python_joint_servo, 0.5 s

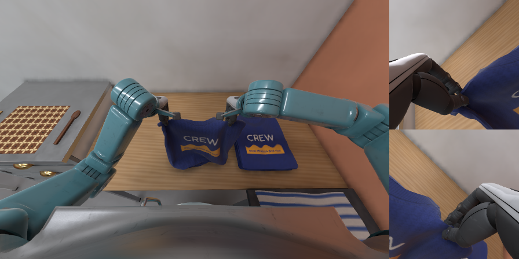R joints 70 41 -76 130 40 -95 80, 421 -131 1085, 0 0 -100, 100 0 0, 2, tips 13 31 124, 21 47 124, 4 49 127. L joints 34 14 -35 128 9 -115 40, 423 114 1084, -1 0 -100, -100 0 1, 0, tips 20 -34 125, 21 -50 126, 4 -46 125. Torso joints 426. Base. Head 0 55. Camera 107 0 1472, 57 0 -82, 0 -100 0
right.servo_j([1.230, 0.719, -1.320, 2.269, 0.691, -1.666, 1.403])
right.gripper.move(0.002)
right.move_thumb(0.013, 0.031, 0.124)
right.move_index(0.021, 0.047, 0.124)
right.move_middle(0.004, 0.049, 0.127)
left.servo_j([0.592, 0.243, -0.615, 2.239, 0.153, -2.011, 0.703])
left.gripper.move(0.000)
left.move_thumb(0.020, -0.034, 0.125)
left.move_index(0.021, -0.050, 0.126)
left.move_middle(0.004, -0.046, 0.125)
torso.move(0.426)
base.move(0.000, 0.000, 0.000)
head.move(0.001, 0.959)

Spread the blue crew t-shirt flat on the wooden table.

right.servo_j([1.186, 0.711, -1.277, 2.272, 0.671, -1.687, 1.377])
right.gripper.move(0.000)
right.move_thumb(0.020, 0.071, 0.106)
right.move_index(0.018, 0.024, 0.112)
right.move_middle(0.005, 0.034, 0.117)
left.servo_j([0.596, 0.253, -0.622, 2.243, 0.163, -2.008, 0.717])
left.move_thumb(0.021, -0.073, 0.105)
left.move_index(0.018, -0.024, 0.111)
left.move_middle(0.006, -0.034, 0.117)
torso.move(0.424)
